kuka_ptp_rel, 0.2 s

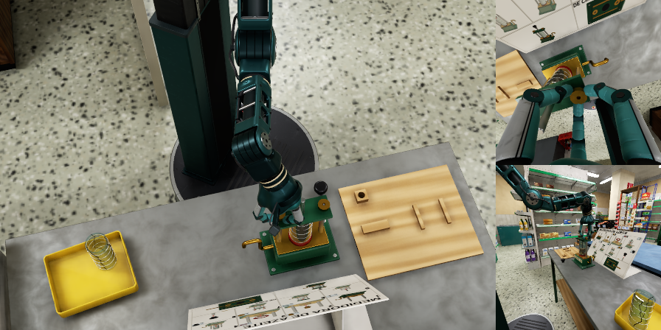R joints 67 30 72 32 -78 126, 332 -441 224, -1 1 -100, -97 23 1, 22, tips 0 -19 151, 16 10 151, -17 10 151. Torso joints 841. Base. Camera 599 -1050 1668, -23 42 -88, 90 42 -4

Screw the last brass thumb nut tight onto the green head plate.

PTP_REL {A1 -3.01, A2 -3.18, A3 5.45, A4 -14.78, A5 7.85, A6 26.19}
GRIP(6.9)
SET_thumb({thumb_x 0.0, thumb_y 3.6, thumb_z -1.3})
SET_index({index_x -4.7, index_y -2.4, index_z -2.5})
SET_middle({middle_x 3.1, middle_y -2.1, middle_z -2.1})
